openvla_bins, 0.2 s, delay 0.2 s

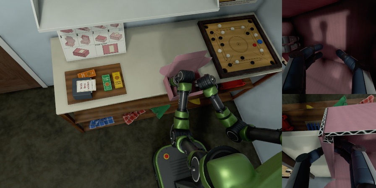R 409 -80 1272, -12 2 99, -97 23 -12, 4, tips 0 -5 140, 12 17 146, -12 16 147. L 260 -66 1249, 34 11 93, -94 10 33, 32, tips 0 26 146, 12 -23 146, -12 -23 147. Base. Camera 1900, 9 -37 -93

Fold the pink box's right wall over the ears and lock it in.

128 129 131 131 133 126 0 128 129 127 128 128 128 128 128 128 128 128 128 128 128 128 118 128 128 128 128 128 128 128 128 128 128 128 128
